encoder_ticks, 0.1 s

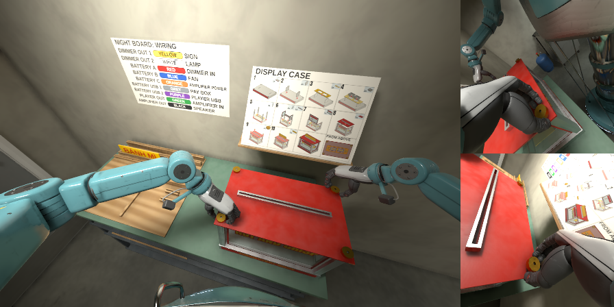R joints 16 66 -25 97 80 -51 -25, 432 -383 292, -1 0 -100, 81 59 -1, 35, tips 15 22 124, 21 72 125, 4 72 126. L joints 57 32 -79 105 85 -62 -42, 326 29 294, 1 1 -100, 29 96 1, 35, tips 15 -22 125, 21 -72 125, 4 -72 125. Torso joints 565. Base. Head 0 45. Camera 96 0 805, 71 0 -70, 0 -100 0
2229,2793,1764,3152,2959,1465,1765,35,15,22,124,21,72,125,4,72,126,2701,2413,1150,3246,3013,1348,1565,35,15,-22,125,21,-72,125,4,-72,125,565,0,0,2048,2049,2556

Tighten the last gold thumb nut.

2344,2728,1732,3006,3113,1284,1376,35,15,21,124,21,72,126,4,72,126,2640,2461,1173,3363,2771,1407,1942,35,15,-21,125,21,-72,125,4,-71,125,565,0,0,2048,2050,2556
